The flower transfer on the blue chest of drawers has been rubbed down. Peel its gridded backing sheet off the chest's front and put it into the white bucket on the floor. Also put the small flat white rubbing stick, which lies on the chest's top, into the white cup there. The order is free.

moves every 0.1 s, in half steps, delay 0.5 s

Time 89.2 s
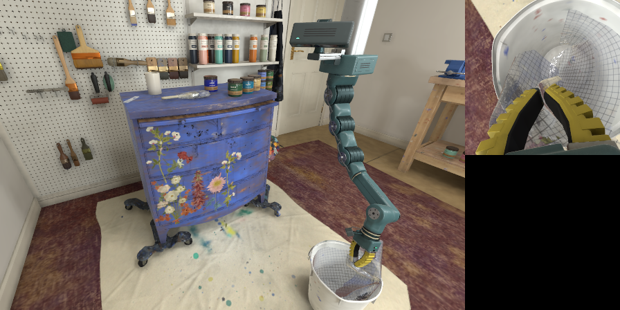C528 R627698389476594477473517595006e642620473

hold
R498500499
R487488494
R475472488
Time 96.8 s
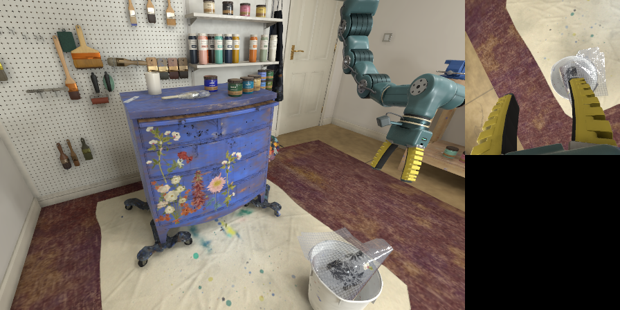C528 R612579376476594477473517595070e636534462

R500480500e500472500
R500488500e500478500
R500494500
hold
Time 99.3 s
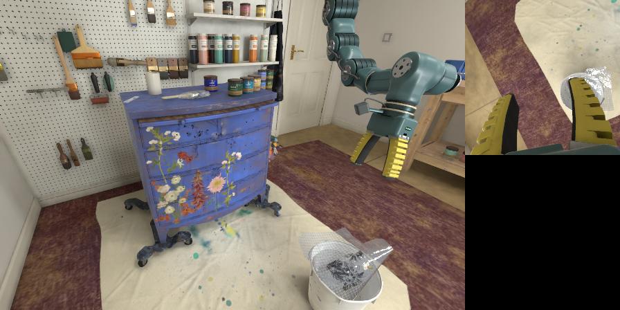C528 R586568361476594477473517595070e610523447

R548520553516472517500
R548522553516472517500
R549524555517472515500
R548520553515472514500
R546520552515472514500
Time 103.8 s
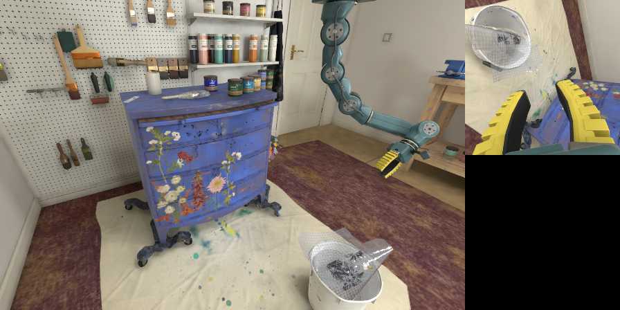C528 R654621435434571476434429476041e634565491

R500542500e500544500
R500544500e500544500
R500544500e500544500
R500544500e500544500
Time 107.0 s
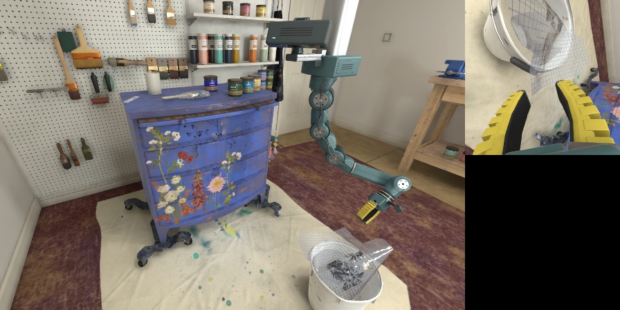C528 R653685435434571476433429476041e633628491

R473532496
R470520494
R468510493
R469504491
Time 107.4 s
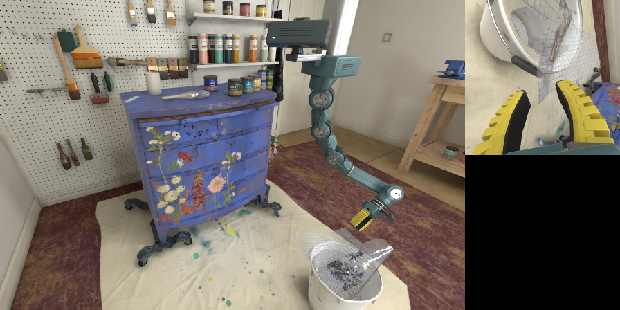C528 R649697434433570476434429476041e633629490

R472504493
R484502496
hold
R500500500
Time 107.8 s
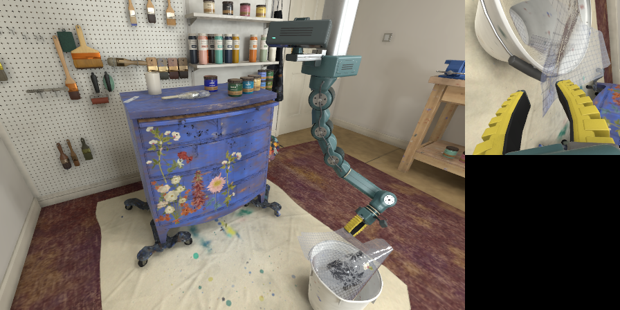C528 R643704433433571476434429476041e631630490

hold
R498500499500500500460
hold
hold
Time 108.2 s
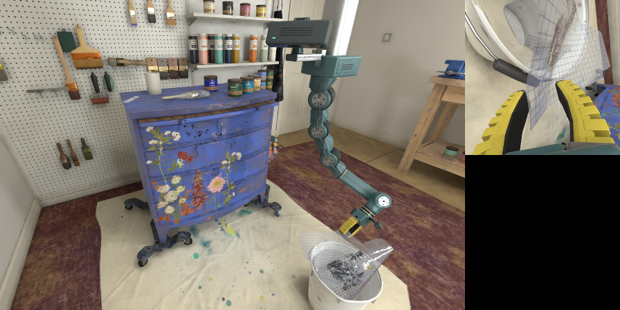C528 R637705432434571476434429476041e627631491

hold
hold
hold
R500496500502498501500
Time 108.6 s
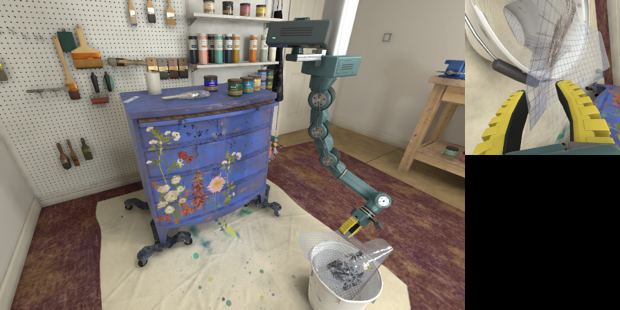C528 R637705432434571476434429476039e627631491

R499476493506490501500
R499456484512480499500
R498446481514474498500
R498444481513474500500
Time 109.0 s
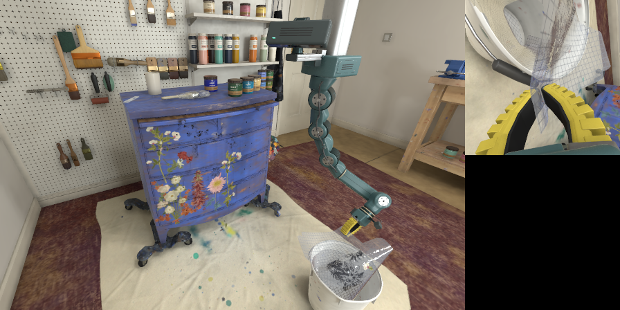C528 R637705432434571476434429476000e627631491

R498444481513474500500
R499444479513476500500
R497446479515476501500
R498446477515474501500
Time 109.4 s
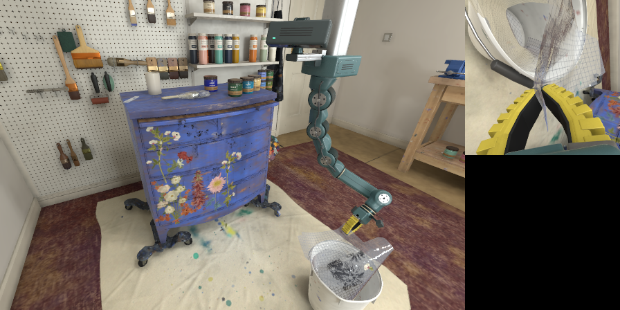C528 R637700430436572474436431467000e624632493

R497448474513472500500
R496448471515472501500
R496448467516472499500
R496448462516472499500
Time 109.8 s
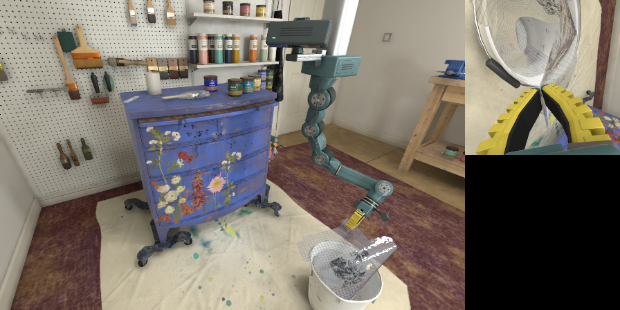C528 R636686426443576470444437446000e618632495

R494452462516470499500
R494454459518470500500
R494454459518470500500
R494452457516470499500
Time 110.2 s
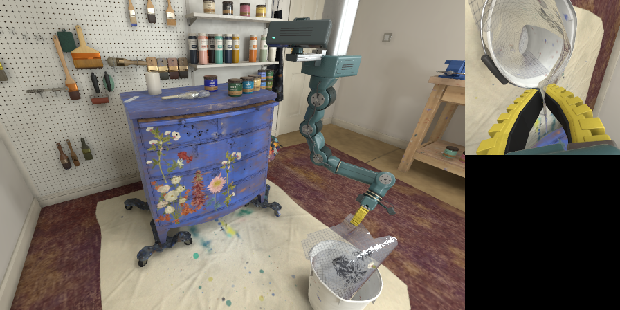C528 R635676421449579467456443431000e617631495

R494454459516470499500
R494454459515470501500
R494452457516470499500
R494452457516470499500
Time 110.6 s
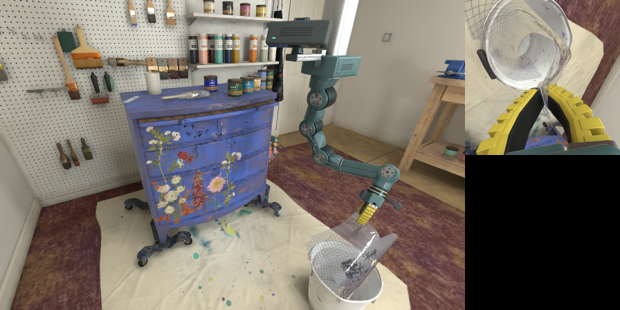C528 R634665412457584468472453416000e619629491

R494452459516470499500
R494454459516470499500
R494454459516470499500
R494456462516472499500
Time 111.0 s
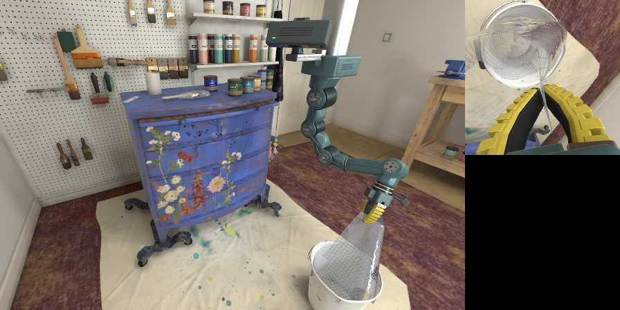C528 R633654402465589470494466406000e622624481

R495472478509482500500
R499490493
hold
R501500503500500500500
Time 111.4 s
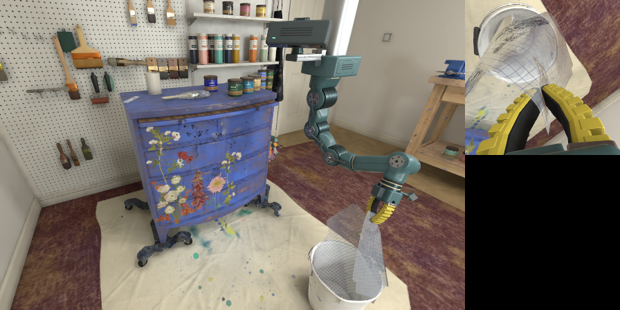C528 R631643393473593474516478404000e625617471

hold
hold
hold
hold
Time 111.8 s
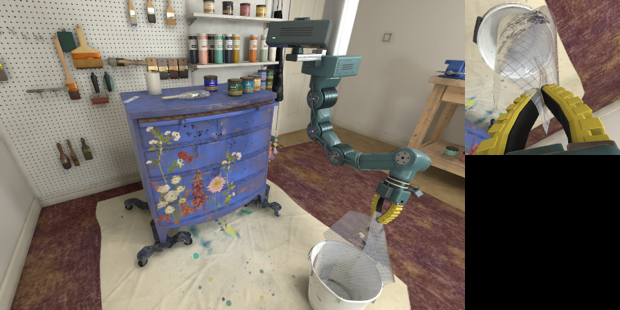C528 R630638389476594477526483405000e626614467

hold
hold
hold
hold
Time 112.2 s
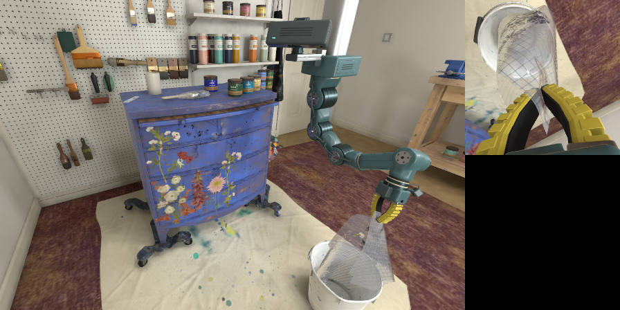C528 R630638389476594477526483405000e626614467

hold
R497500501502500501500
R489496513505504503500
R481490524507508504500
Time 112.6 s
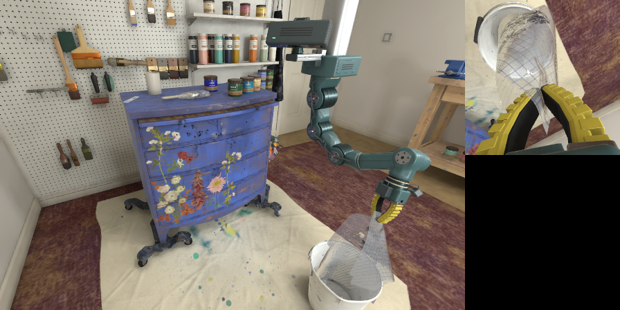C528 R630638389476594477526483405000e626614467

R477488529509510504500
R474490530511510505500
R474488530511510505500
R475488532509510504500
R476488531509510504500
R478488527509510504500
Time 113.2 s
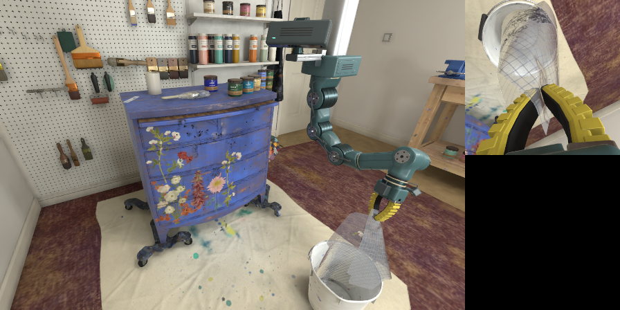C528 R628637391474594480524486404000e626614467

R487492518507506504500
hold
hold
hold
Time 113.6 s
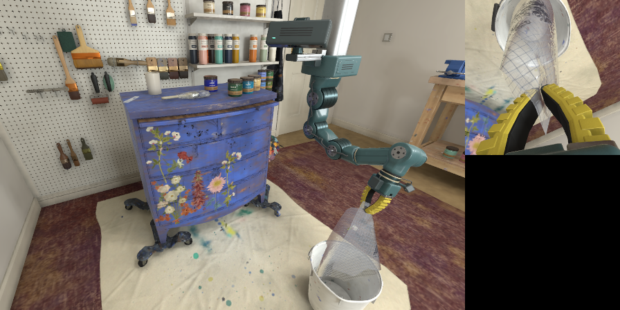C528 R623635398469594489517494402000e623608471

hold
hold
hold
hold
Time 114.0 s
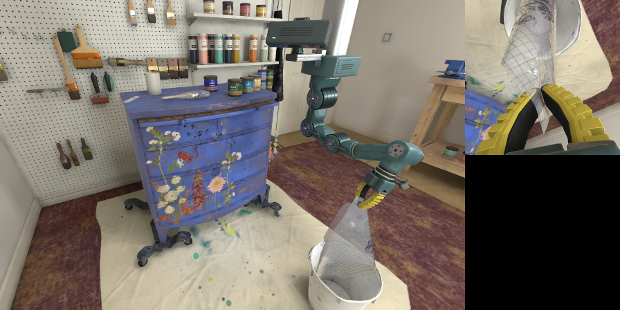C528 R620633402467594495512499401000e621602473

hold
hold
hold
hold
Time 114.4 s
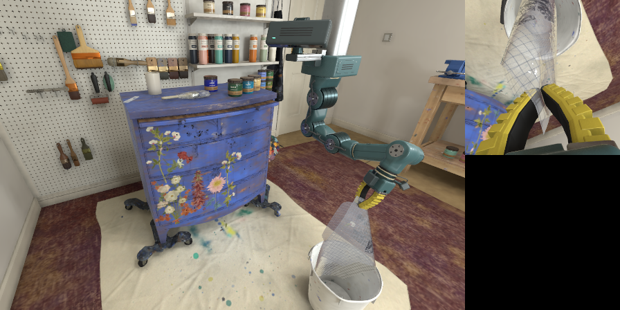C528 R620633402467594495512499401000e621602473

hold
hold
hold
hold
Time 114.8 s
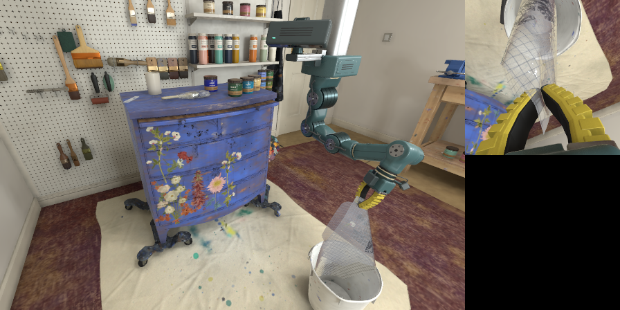C528 R620633402467594495512499401000e621602473

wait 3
R504520497498498499500
R505540494
R507548495496498498500
R509546491496496498500
R508546493497496496500
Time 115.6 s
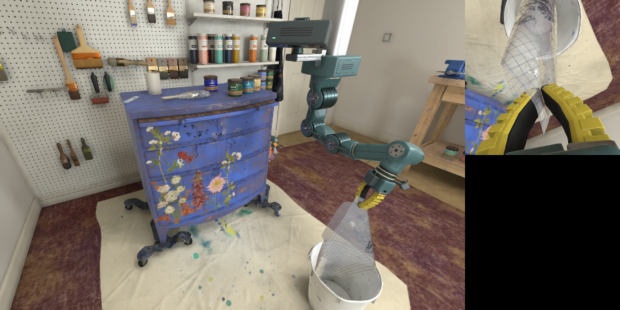C528 R620633402467594495512499401000e621602473

R508546493497496496500
R508548493496496498500
R511550492496496498500
R512550490496496498500
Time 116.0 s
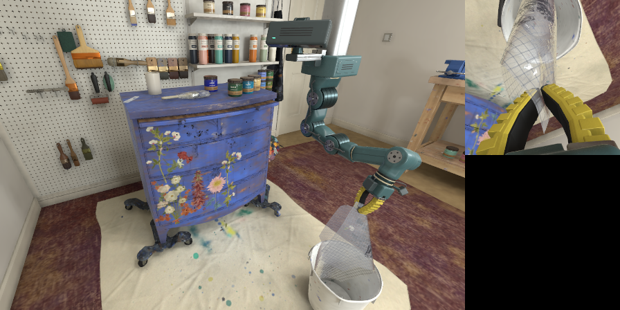C528 R621641401467594493514497401000e621605474

R510550489495496497500
R510548489
R510548489496496498500
R512548488495496497500
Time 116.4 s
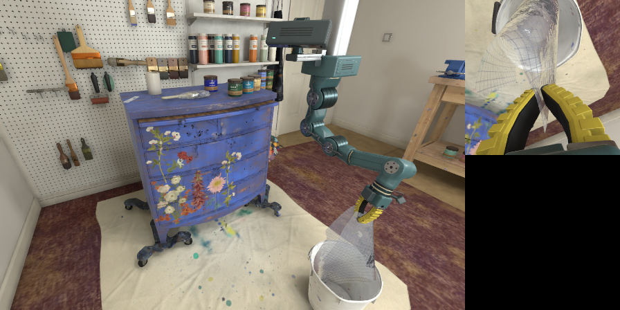C528 R623652399469595490517495402000e621608475

R512550490495496497500
R509550491496496498500
R510546489496496498500
R508528493
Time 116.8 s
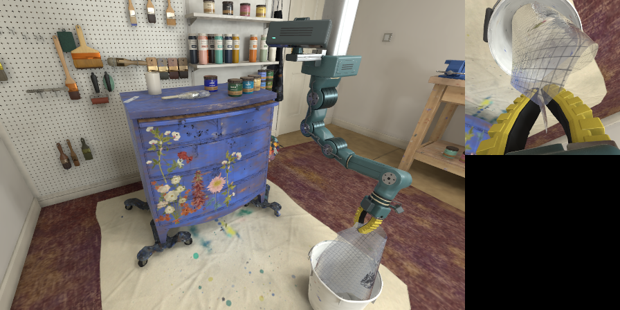C528 R625662397471595487519493402000e621610475

hold
hold
hold
Re497478501
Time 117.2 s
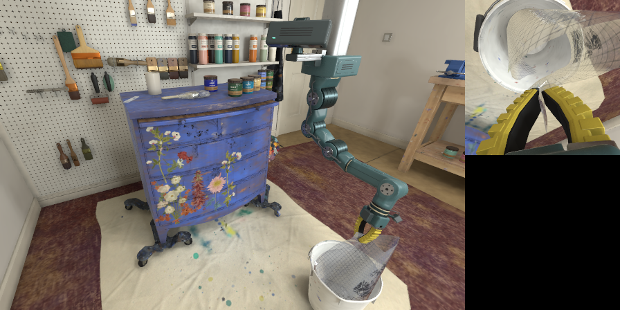C528 R627672395472595484521490403000e622613475

hold
Re497486501
hold
hold
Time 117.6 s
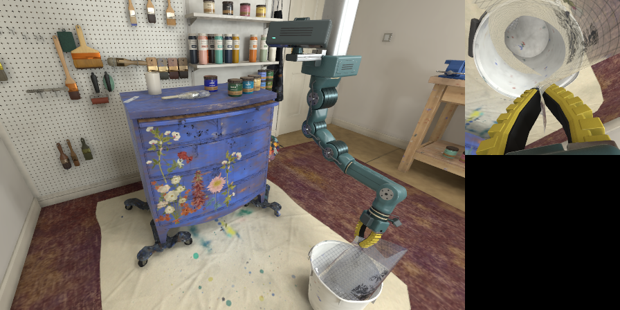C528 R628676394473595483522489403000e622613474

hold
hold
hold
hold
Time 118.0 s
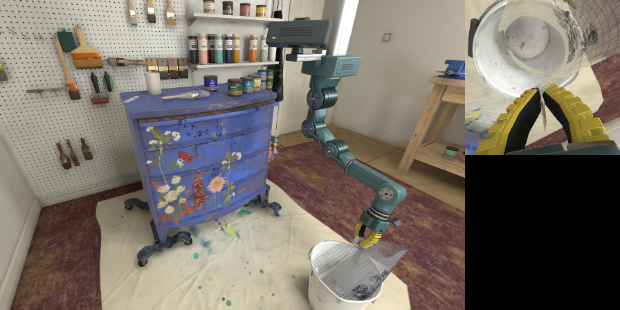C528 R628676394473595483522489403000e622612474

hold
hold
hold
hold
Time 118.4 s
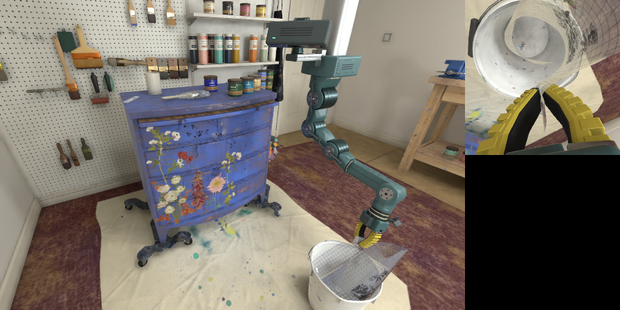C528 R628676394473595483522488403000e622611474

hold
hold
hold
hold
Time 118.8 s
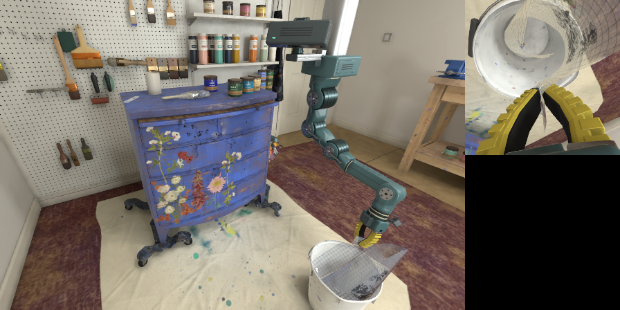C528 R628676394473595483522488403000e622611474

hold
R501500498
R505494485498498499500
R513490469496496498500
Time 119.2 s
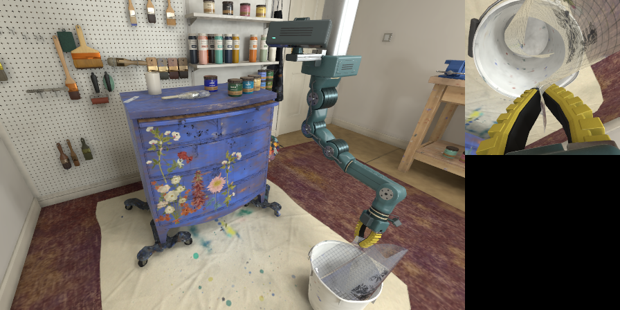C528 R628676394473595483522488403000e622611474

R517486461496496498500
R517486461496498498500
R510488462495500497500
R501490462496502496500
R489492463496508494500
R480494463496514494500
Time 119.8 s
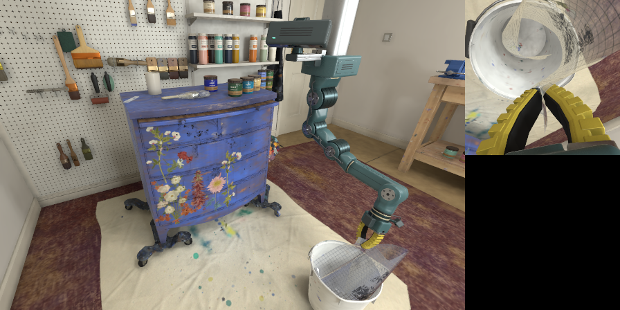C528 R630675390474595481524487404000e624610470

R473500469496516494500
R470502474496518494500
R467502477495518491500
R468500475495518491500
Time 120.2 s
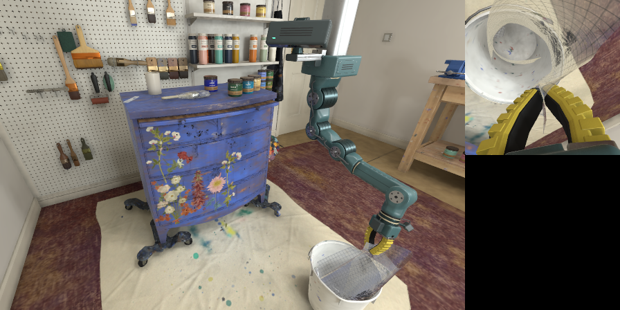C528 R631672381476595478522484404000e626607464

R466502474496518494500
R470500474496518494500
R483500485
R493500496
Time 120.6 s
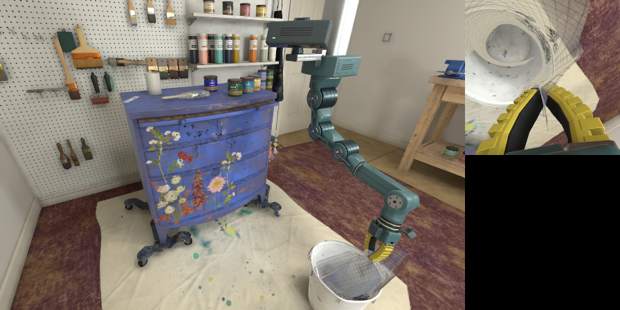C528 R626672376478595479511481402000e625605460

R499502502500500500500
hold
hold
hold
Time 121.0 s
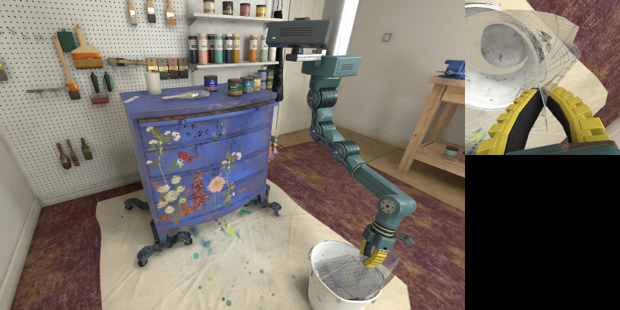C528 R619672370480596479496478402000e622604455

hold
hold
hold
hold
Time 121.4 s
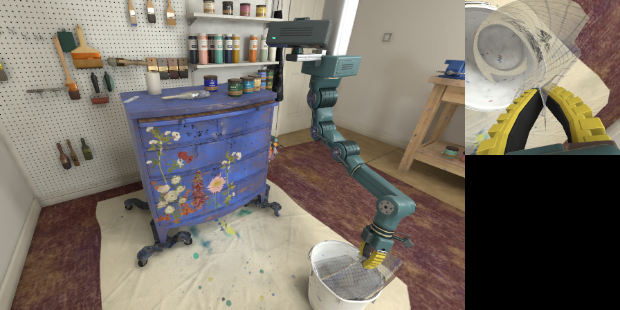C528 R618672369481596480495478403000e622603454

hold
hold
hold
R499502502
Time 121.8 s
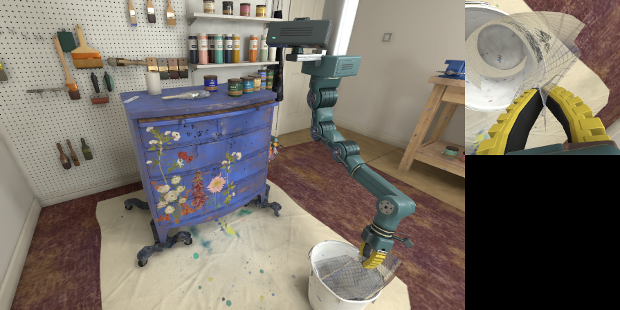C528 R618672369481596479495478403000e622603454

R498518504498502499500
R496536504495502497500
R495544506493502496500
R494544508494502495500
R495542506494502495500
R493542505493502496500
R495544506493502496500
R496544507493500496500
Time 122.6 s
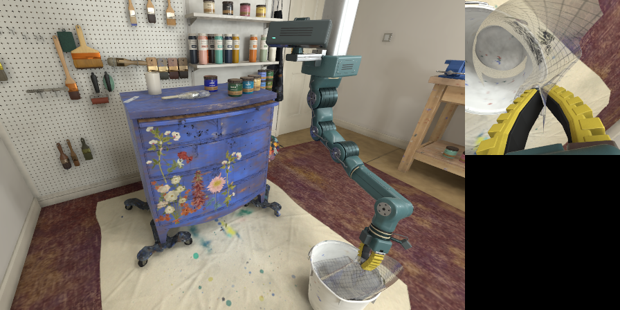C528 R618676370481596478494477403000e621605455

R496544507495500497500
R496542509495502497500
R496542507495502497500
R496544509496500498500
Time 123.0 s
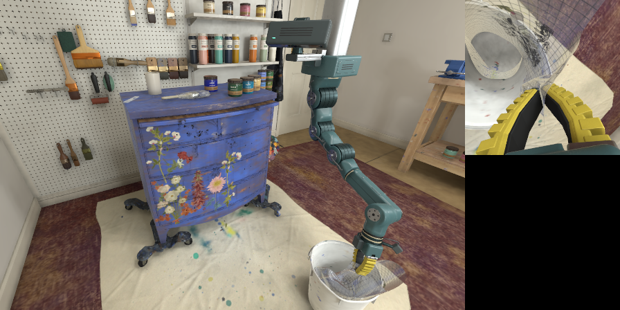C528 R617687371484595473491472405000e620610458

R496542507496500498500
R499542506495502497500
R500542509496502496500
R499540511497500496500
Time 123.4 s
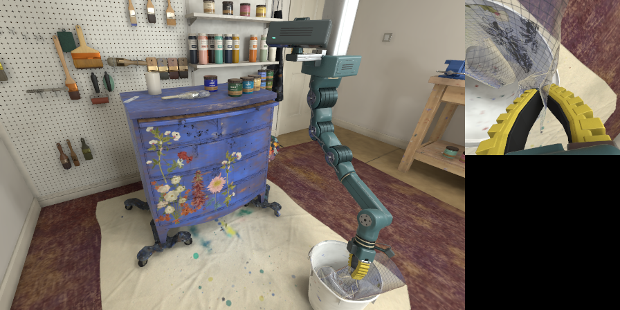C528 R616695373486594470490468406000e619613460

R500524504
R500506500498500499500
hold
hold
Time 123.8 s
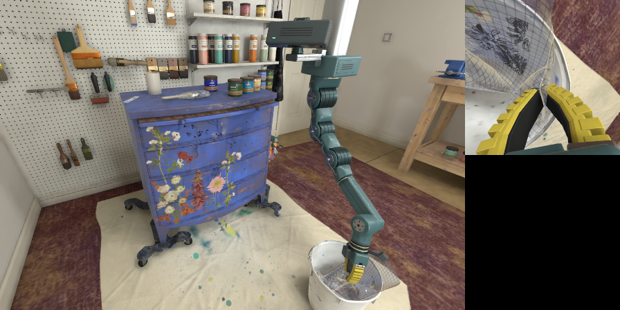C528 R616704375487594467488466407000e619615459

hold
hold
R500500500500500500540
R500500500500500500540
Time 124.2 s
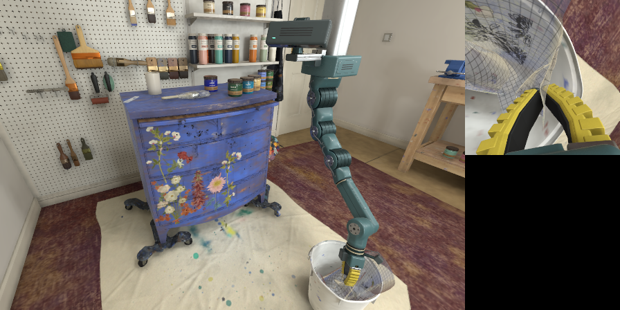C528 R616710376489593466488465407000e619617459

R500500500500500500540
R500500500500500500540
R500500500500500500540
R500500500500500500529
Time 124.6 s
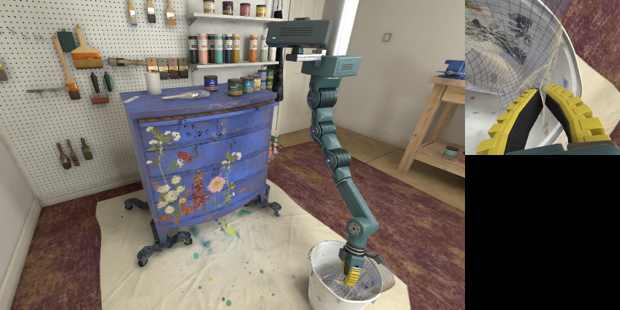C528 R616710376489593466488465407000e619617459

hold
hold
hold
hold
